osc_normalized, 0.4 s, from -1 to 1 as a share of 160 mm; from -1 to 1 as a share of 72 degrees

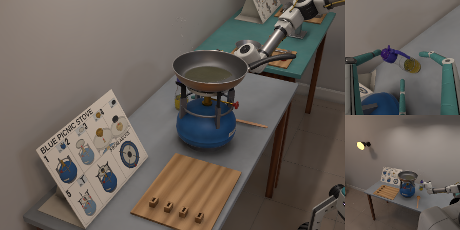R 789 -452 123, 79 -30 -54, -55 4 -83, 119, tips 0 -75 198, 53 31 199, -53 30 199. Base. Camera 1377 1233 1089, -25 -81 -53, -96 28 1

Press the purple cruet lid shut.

[0.026, -0.003, 0.102, -0.005, -0.038, -0.001, -0.11, 0.000, 0.026, -0.003, 0.000, 0.000, 0.000, 0.000, 0.000, 0.000, 0.000, 0.000, 0.000]
